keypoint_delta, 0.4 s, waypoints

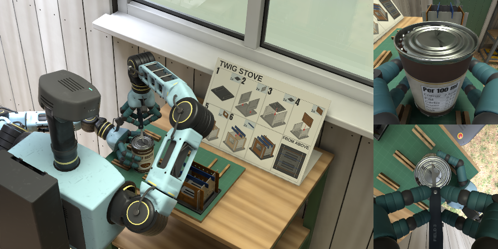R -125 1225 1420, -4 100 -7, -98 -5 -18, 9, tips 19 -12 109, 19 13 109, -19 14 110, -19 -14 109. L -120 1349 1409, 84 26 -48, -50 0 -87, 64, tips 18 40 131, 19 -40 131, -19 -42 132, -19 42 131. Base. Camera 1415, 1 65 76, 100 -2 0

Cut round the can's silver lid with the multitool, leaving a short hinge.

R500521495505501501497500500t500499499i500500500m500488492r500512493 L500501500508501514492501488t500490499i501516499m501516499r501484499 B500500500
